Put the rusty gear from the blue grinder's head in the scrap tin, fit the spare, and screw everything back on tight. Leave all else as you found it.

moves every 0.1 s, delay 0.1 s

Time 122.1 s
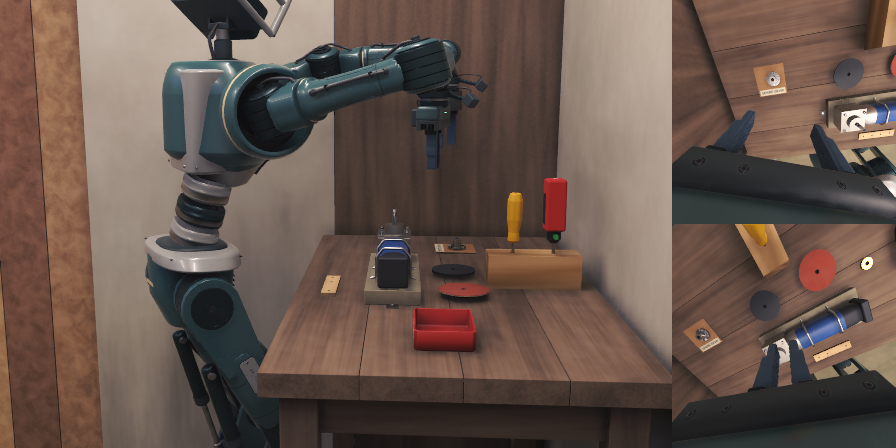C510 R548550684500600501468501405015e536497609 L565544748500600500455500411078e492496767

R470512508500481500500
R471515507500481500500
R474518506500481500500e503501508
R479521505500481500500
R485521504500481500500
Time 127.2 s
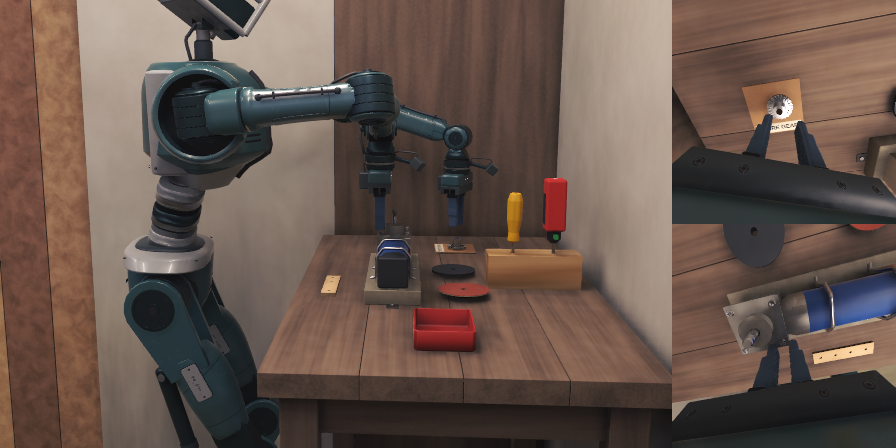C510 R522584695500600500492500400015e514510623 L573594754500600500455500411032e504519775

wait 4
R501500500
hold
hold
hold
R499504501
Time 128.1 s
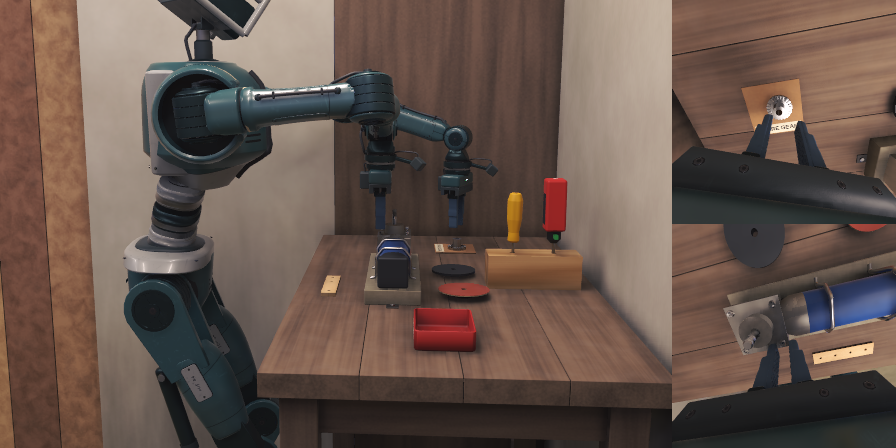C510 R523584695500600500492500400015e514510623 L573594754500600500454500411032e504519775

R499508501
R500509500
R500508500
hold
hold
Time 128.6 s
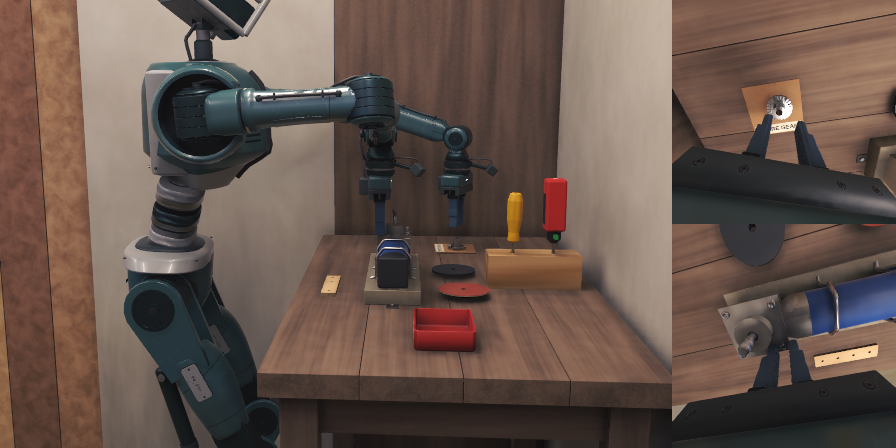C510 R522588695500600500492500400015e514512623 L573594754500600500454500411032e504519775

hold
R500500500500500500491
hold
hold
hold
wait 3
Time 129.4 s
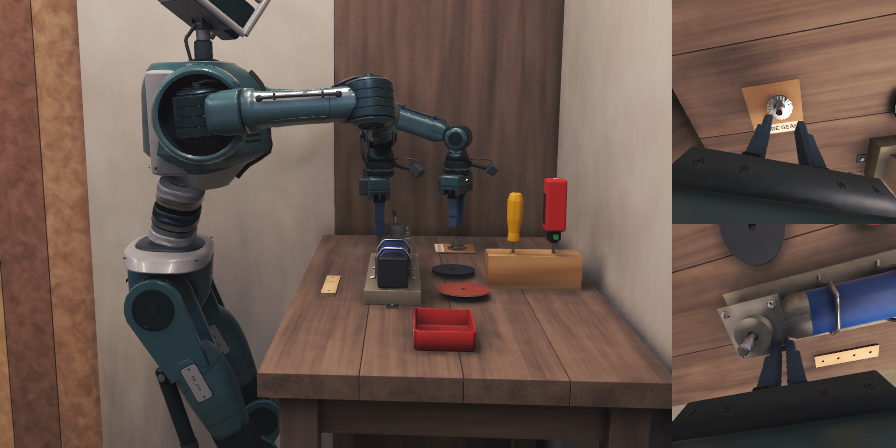C510 R522588695500600500492500400008e514512623 L573594754500600500454500411032e504519775

R500500500500500500497
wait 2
R500489500
R497478498
R484475491
R469482482
R460494477e496489477
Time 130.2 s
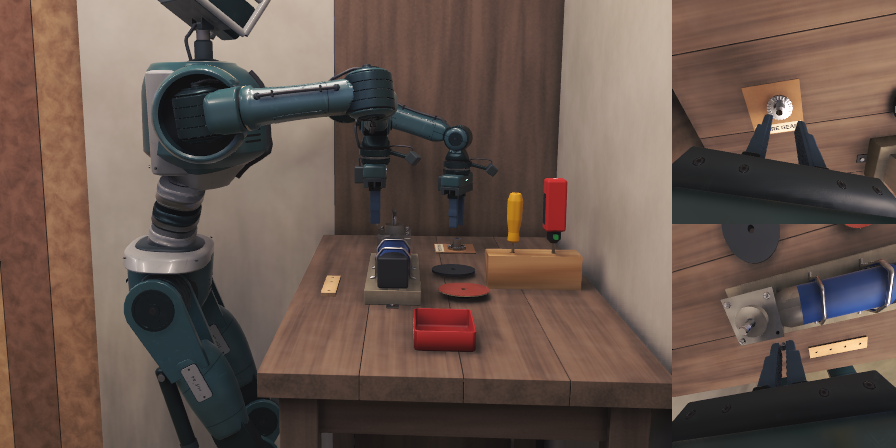C510 R518580692500600500492500400008e513509621 L573594754500600500454500411032e504519775

R457507476e496494480
R460523478
R466534481
R476542487
R485546492
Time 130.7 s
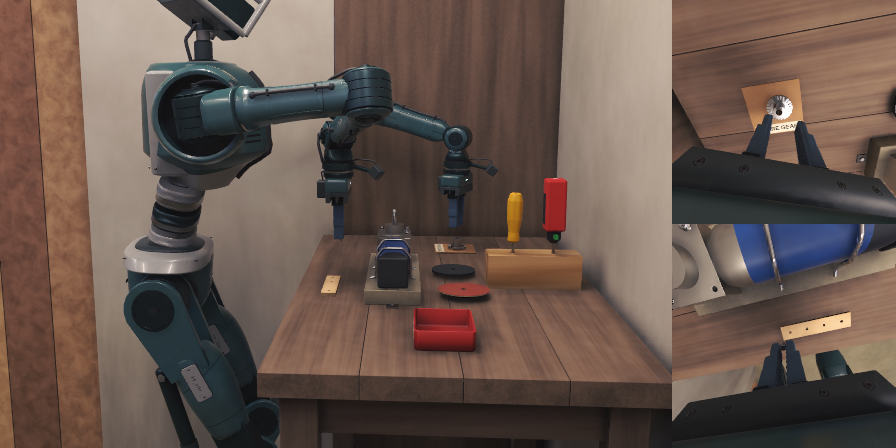C510 R500587682501600500492500400008e512508612 L573594754500600500454500411032e504519775

R492541496
R497531498
R500517500
R500506500
hold
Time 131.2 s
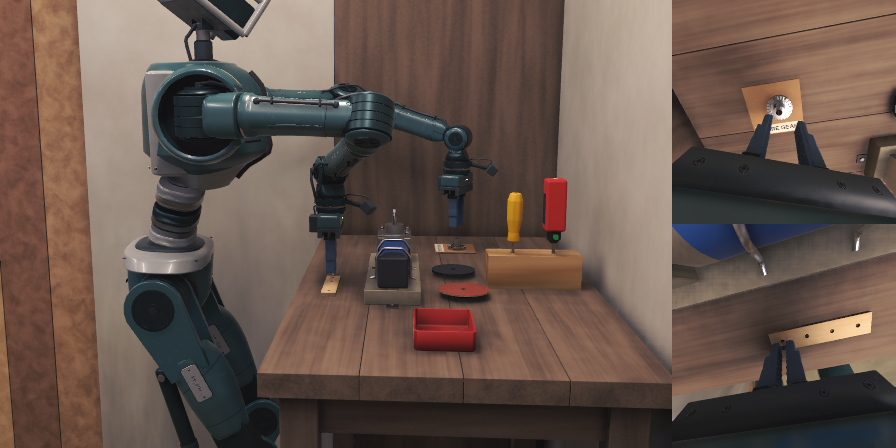C510 R495605680500600500492500400008e513520613 L573594754500600500454500411032e504519775

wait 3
R500501500
R500503500
R500505500
R500505500
R500505500
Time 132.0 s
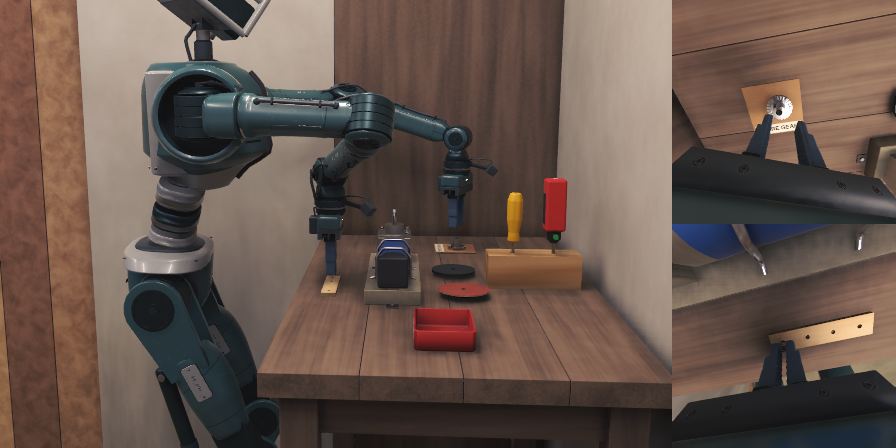C510 R495606680500600500492500400008e513520614 L573594754500600500454500411032e504519775

R500504500
R500503500
hold
hold
hold
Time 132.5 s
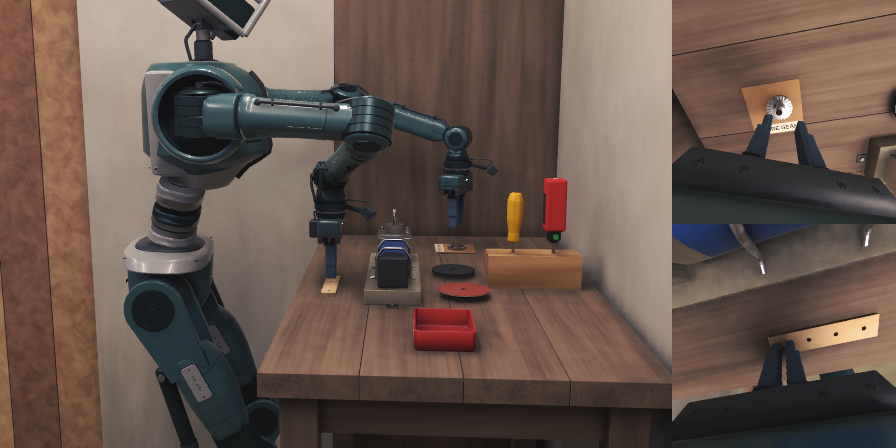C510 R495608680500600500492500400008e513522614 L573594754500600500454500411032e504519775

R500500500500500500507
hold
hold
hold
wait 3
R500487500
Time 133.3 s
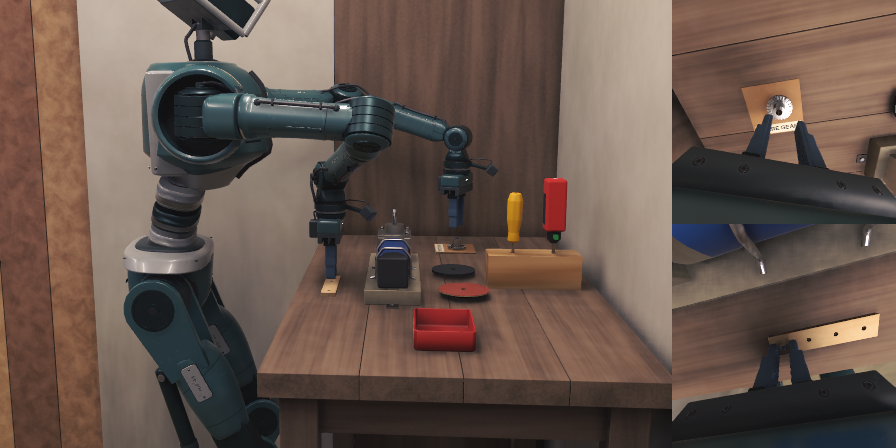C510 R495608680500600500492500400015e513522614 L573594754500600500454500411032e504519775

R501473500
R502458501
R505449501e497467492
R511445503e495464493
R517447505
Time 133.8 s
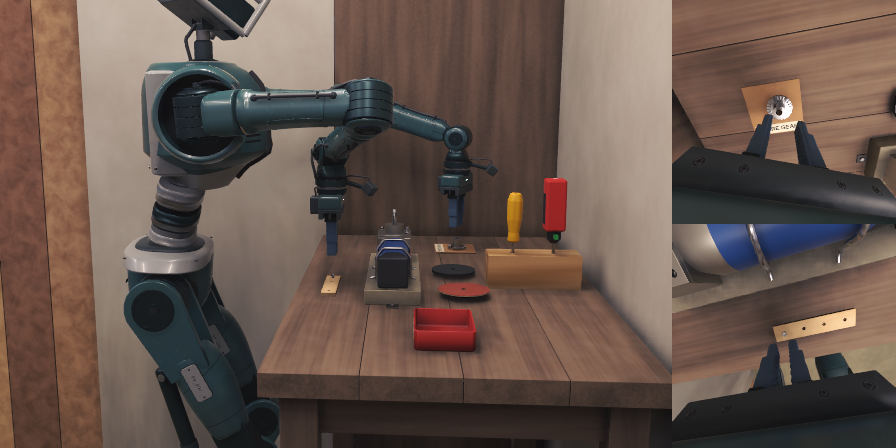C510 R497592680500600500492500400015e512512611 L573594754500600500454500411032e504519775

R527454509
R537461512
R545475515
R550487516501500500500
R554497517
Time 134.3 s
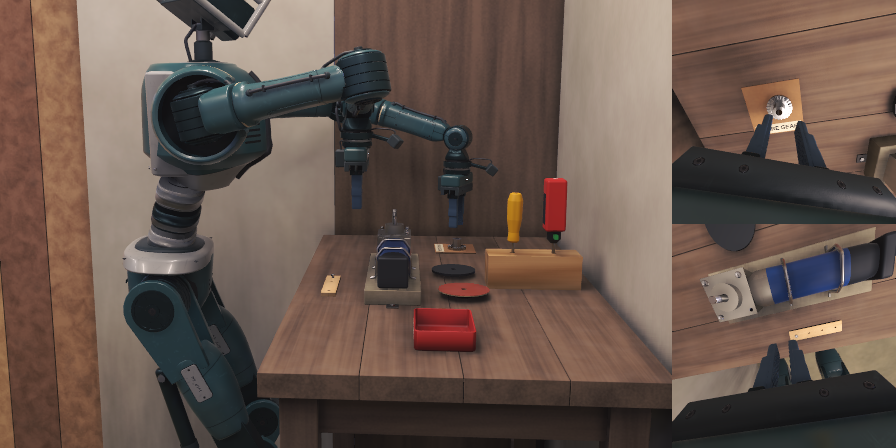C510 R510571684500600500492500400015e511501611 L573594754500600500454500411032e504519775

R553503516
R546518515e506513525
R536532512
R521538507
R508533502
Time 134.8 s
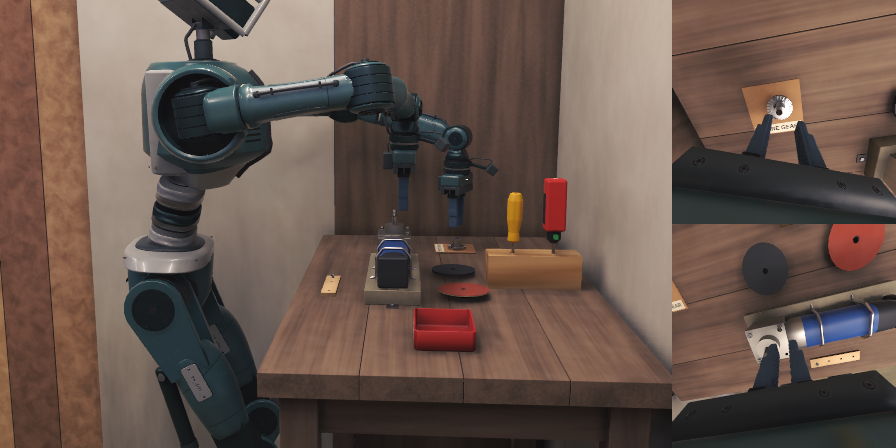C510 R537575693499600500492500400015e513507623 L573594754500600500454500411032e504518775

R501520500
hold
R500501500
hold
R500501500
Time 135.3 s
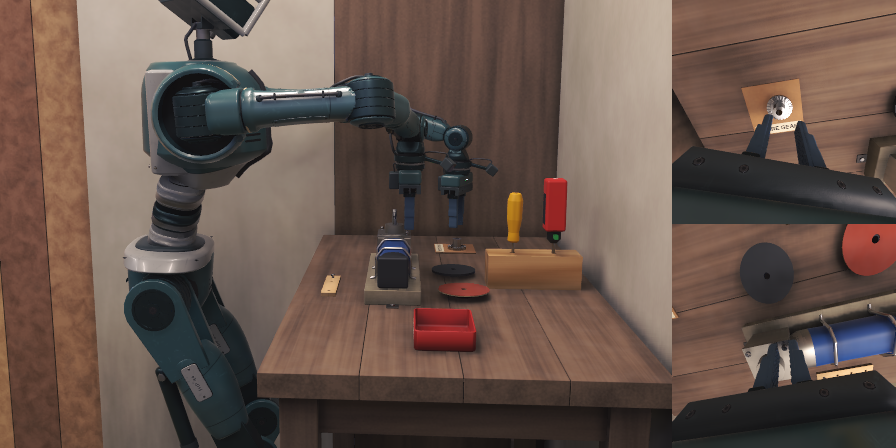C510 R538584694500600501492501400015e514512624 L573594754500600500454500411032e504518775

R500504500
R500507500
R500508500
R500508500
hold
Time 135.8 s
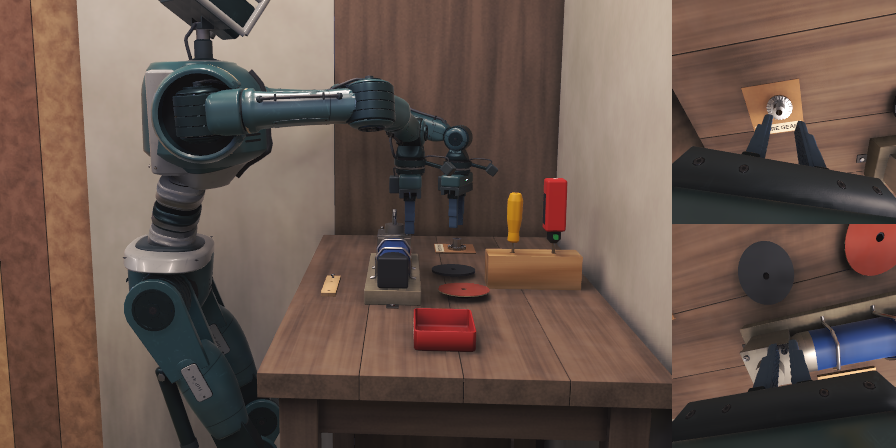C510 R539587693500600501492501400015e514514624 L573594754500600500454500411032e504518775

hold
hold
R500500500500500500492
hold
hold
hold
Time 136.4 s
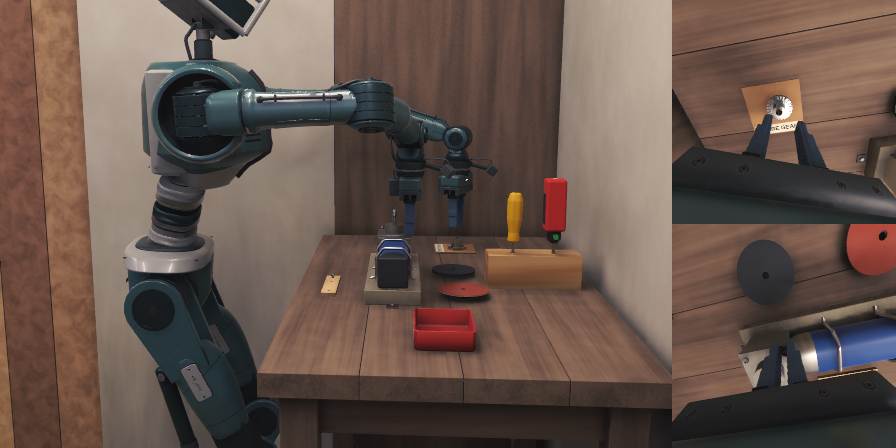C510 R539588693500600501492501400009e514514625 L573594754500600500454500411032e504518775

hold
R500500500500500500497
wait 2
R500489500
R498478499
R490470494
R479471489
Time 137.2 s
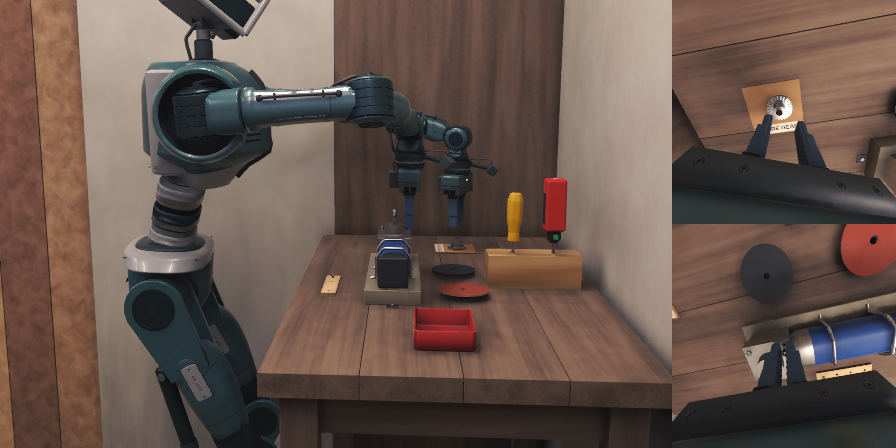C510 R538582693500600501492501400008e514512624 L573594754500600500454500411032e504518775

R467480482
R459492478
R455502475e493491472
R455508475
R456514476
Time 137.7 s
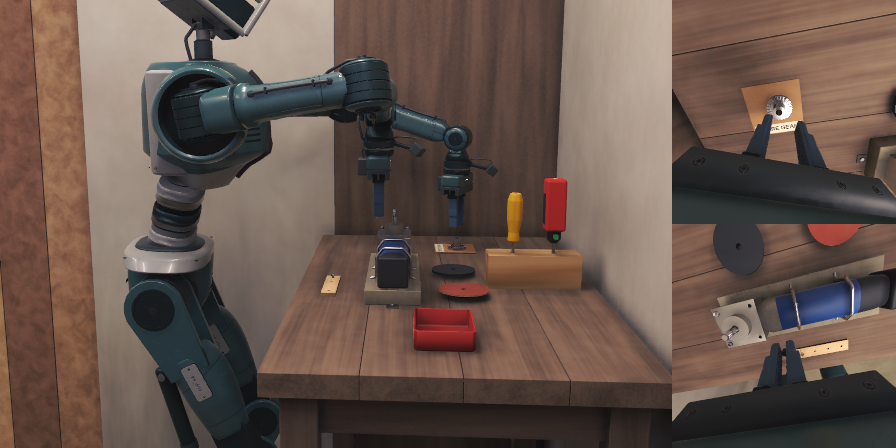C510 R519576683501600501492501400008e511505611 L573594754500600500454500411032e504519775

R459520478
R463530480
R469537483
R478542488
R485545492
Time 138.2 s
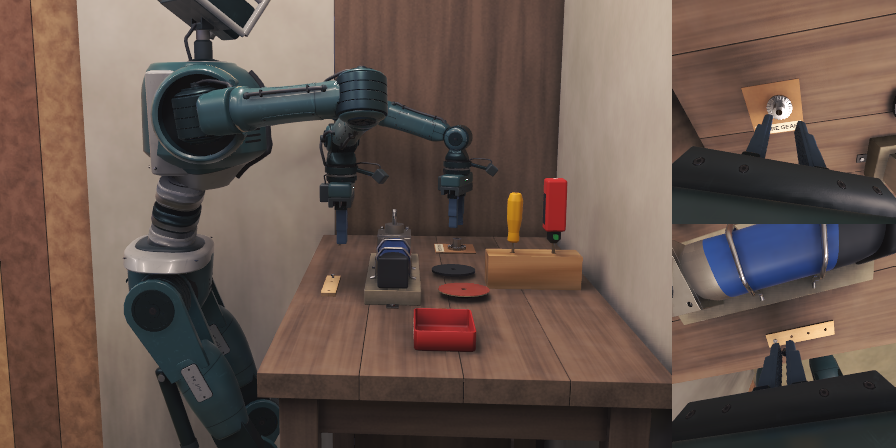C510 R500590672500600501492501400008e509509602 L573594754500600500454500411032e504519775

R492540496
R497530499
R500516500
hold
hold
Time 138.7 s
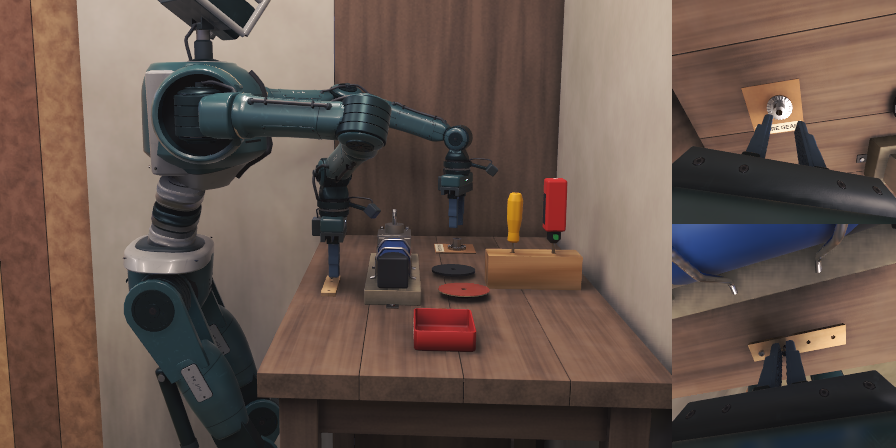C510 R497605671500600501492501400008e510520603 L573594754500600500454500411032e504519775

hold
R500501500e501496503
R500503500e501497504
R500504500e500502502
R500504500
R500505500
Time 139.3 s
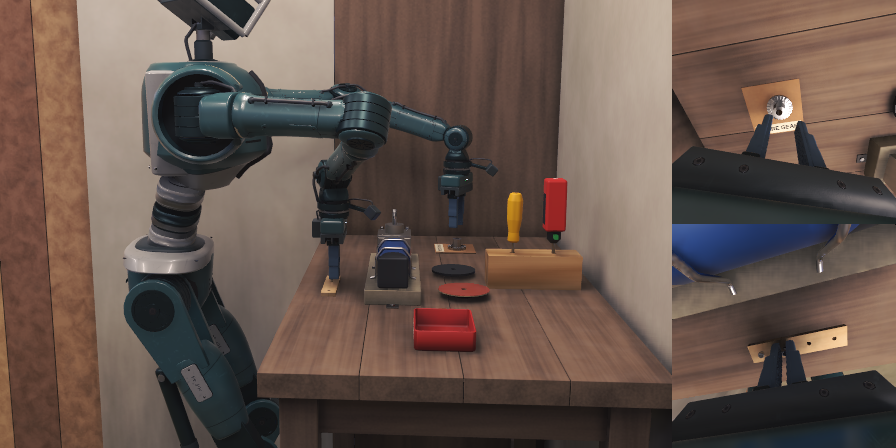C510 R497606671500600501492501400008e510520604 L573594754500600500454500411032e504518775

R500505500
hold
hold
hold
R500500500499500500507
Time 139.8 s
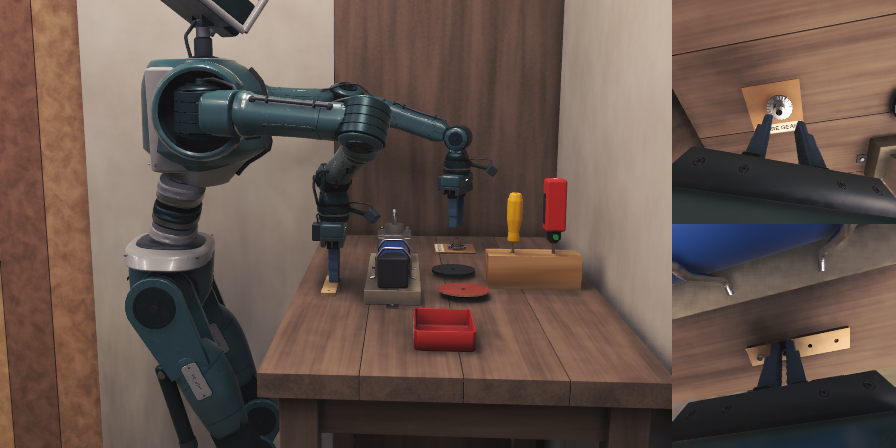C510 R497608671500600501492501400008e510521604 L573594754500600500454500411032e504518775

hold
R500500500500500500500
hold
hold
hold
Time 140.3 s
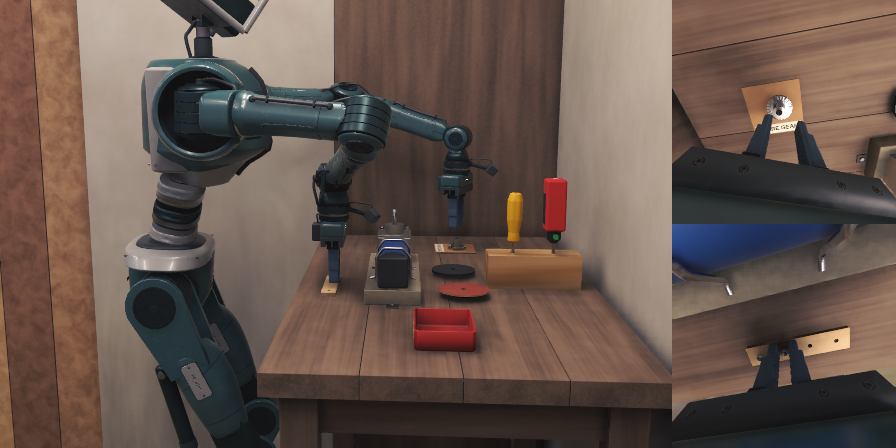C510 R497608671500600500492500400015e510521604 L573594754500600500454500411032e504518775

hold
hold
R500498500
R500489500
R501477501
R504463505
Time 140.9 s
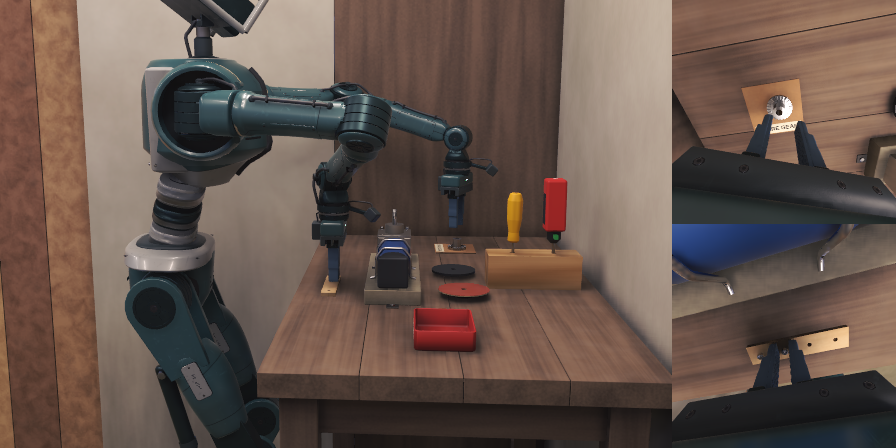C510 R497606671500600500492500400015e510520604 L573594754500600500454500411032e504518775

R507455510
R513455518
R518461527
R524470535
R528478540
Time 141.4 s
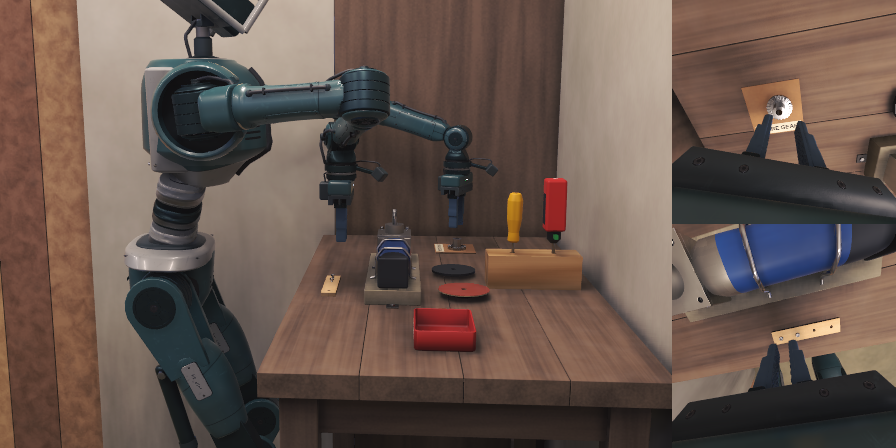C510 R502585678500600500492500400015e511508607 L573594754500600500454500411032e504518775

R530487542
R530493543
R530500543
R529506541
R521513530
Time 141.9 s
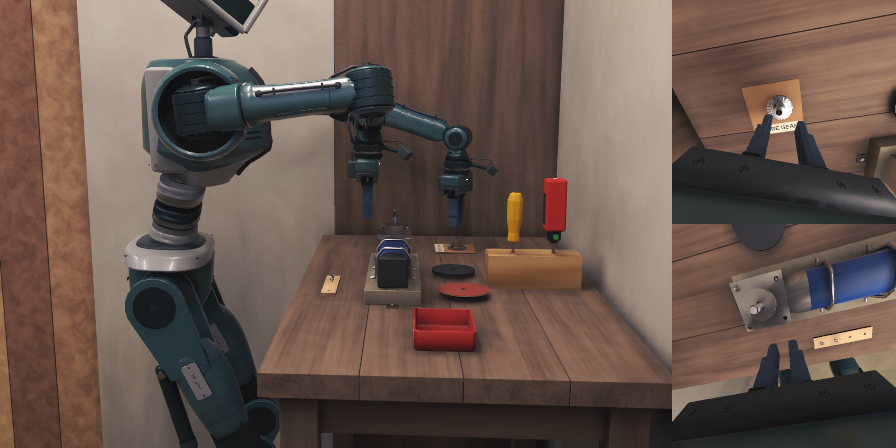C510 R516578698500600500492500400015e514508627 L573594754500600500454500411032e504518775

R513518518e499508520
R506514507e499504508
Re500502502
hold
hold
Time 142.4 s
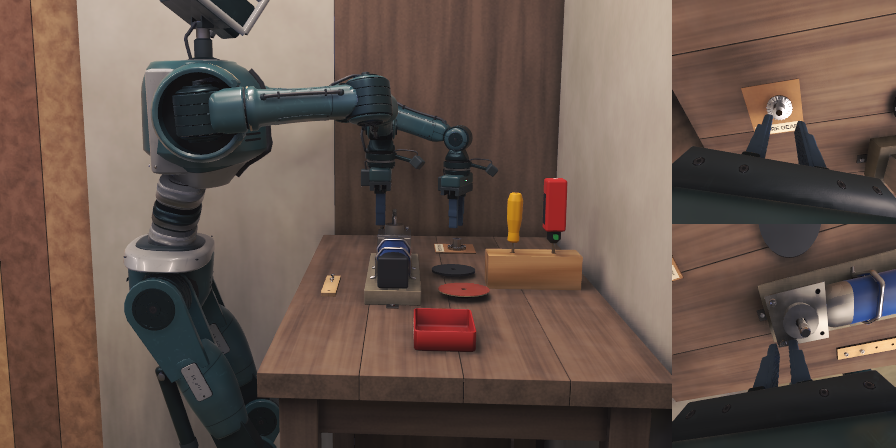C510 R524585709500600500492500400015e513512637 L573595754500600500454500411032e504518775

R500505499
R501507499
R501508500
R500507500
hold
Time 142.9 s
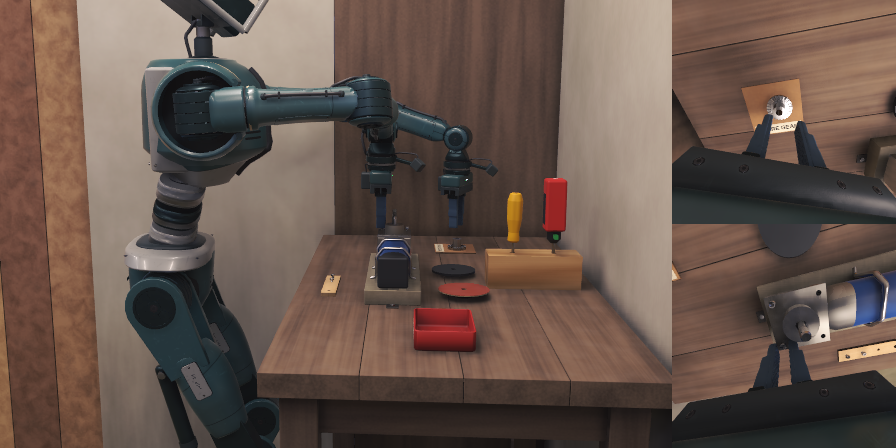C510 R524587709500600500492500400015e513513636 L573594754500600500454500411032e504518775

hold
R500500500
R500500500500500500492
hold
hold
hold
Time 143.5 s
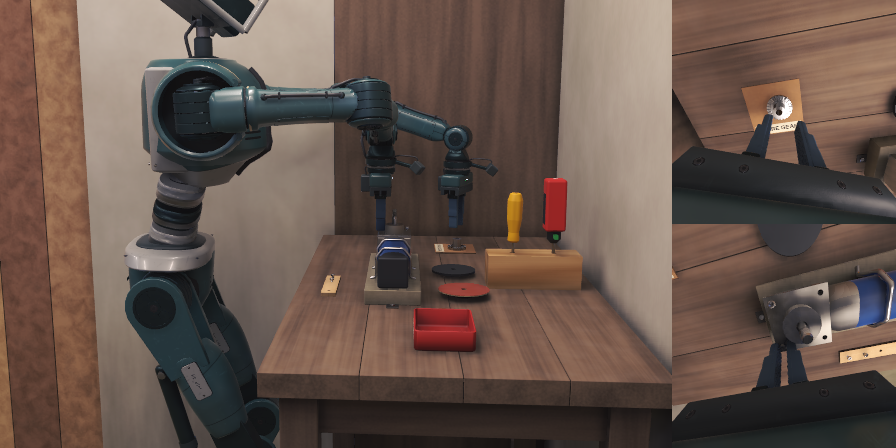C510 R524588709500600500492500400010e514514637 L573594754500600500454500411032e504518775

hold
R500500500500500500497
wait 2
R500489499
R498479497
R490475484
R480480470
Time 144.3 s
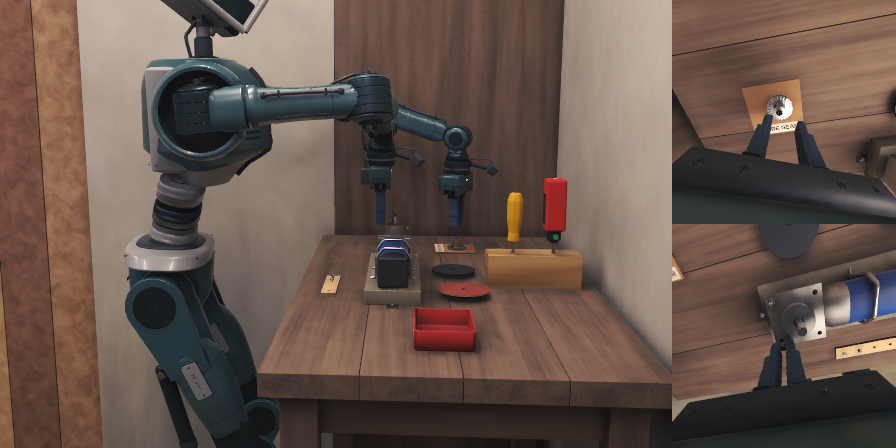C510 R523582708500600500492500400008e514511636 L573594754500600500454500411032e504518775

R475488459
R472496456
R471503456
R471506455
R472511456e491498461
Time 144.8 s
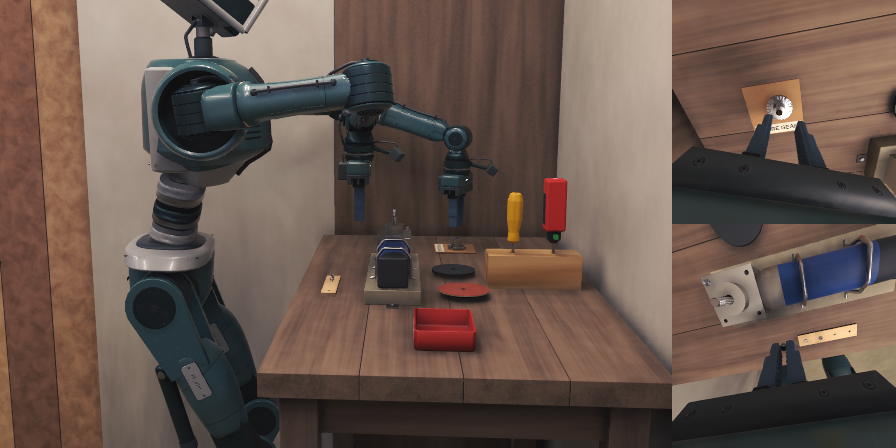C510 R510579687500600501492501400008e512506615 L573594754500600500454500411032e504518775

R473516458
R475524461
R477531465
R483539473
R488543481
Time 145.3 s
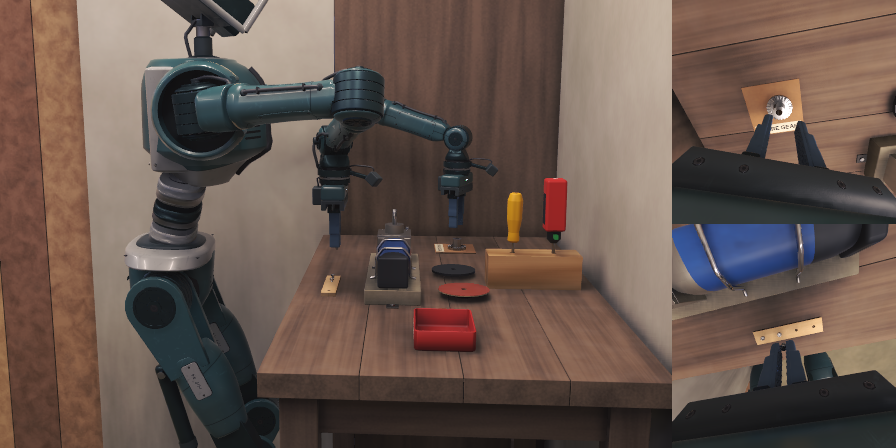C510 R497590666500600501492501400008e508509597 L573594754500600500454500411032e504518775

R493539489
R497530495
R500517499
hold
hold
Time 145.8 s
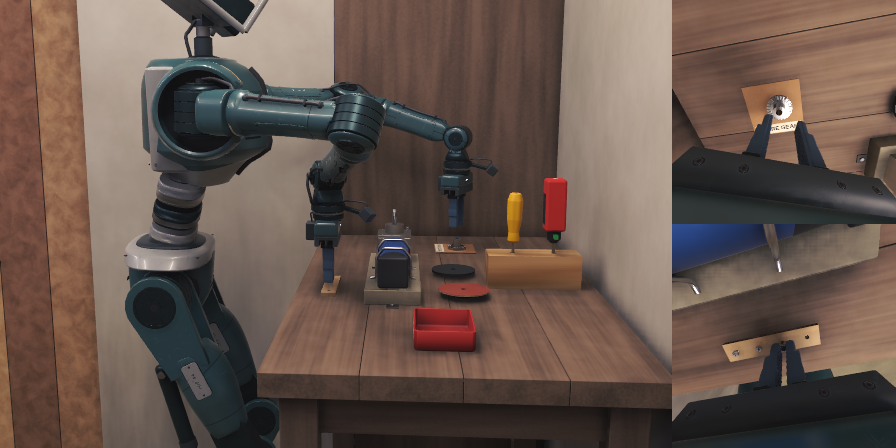C510 R494606662500600500492500400008e507520594 L573594754500600500454500411032e504518775

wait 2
R500500500
R500502500
R499503500
R499504500
R500505500
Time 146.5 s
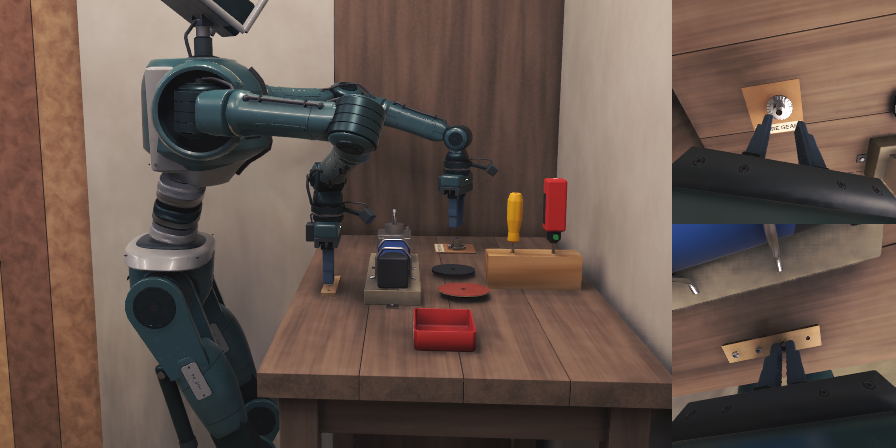C510 R494606662500600500492500400008e507520595 L573594754500600500454500411032e504518775

R500505500
R500503500
hold
hold
R501501500500500500507
hold
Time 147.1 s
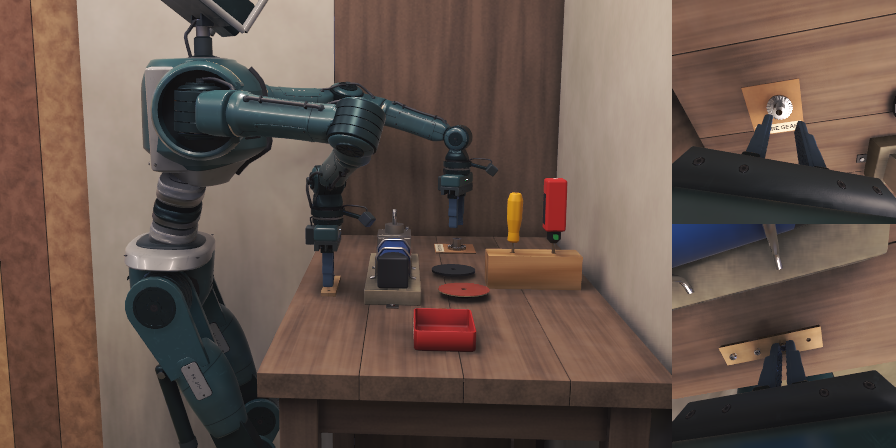C510 R494608662500600500492500400008e507522595 L573594754500600500454500411032e504518775

R500500500
hold
hold
hold
R500488500
R501475501
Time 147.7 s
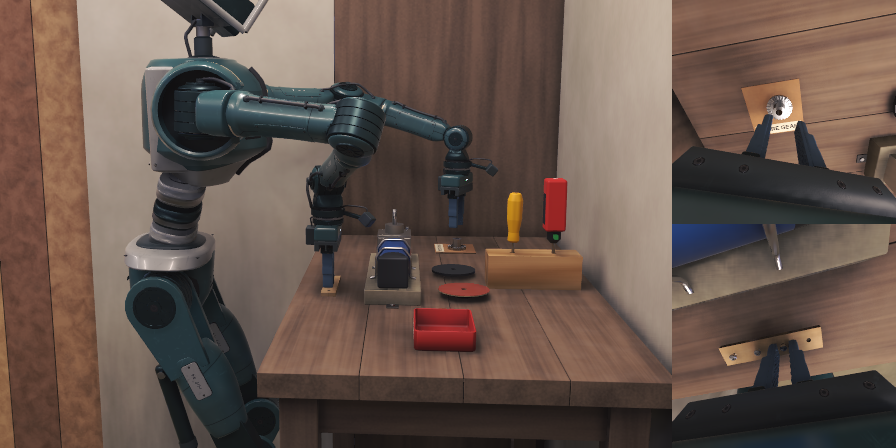C510 R494608662500600500492500400015e507522595 L573594754500600500454500411032e504518775

R503461503
R506453506
R511449511
R516452517
R523458523
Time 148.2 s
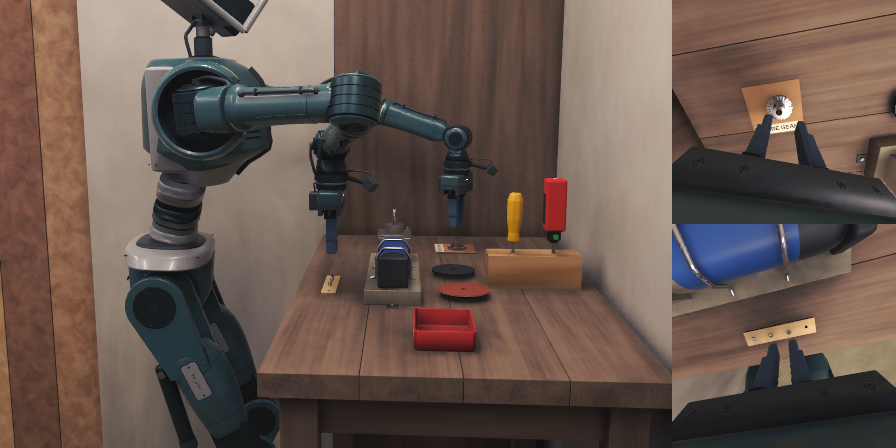C510 R497588665500600501492501400015e506510594 L573594754500600500454500411032e504518775

R528465528
R532472532
R535477535
R537484536
R538489537
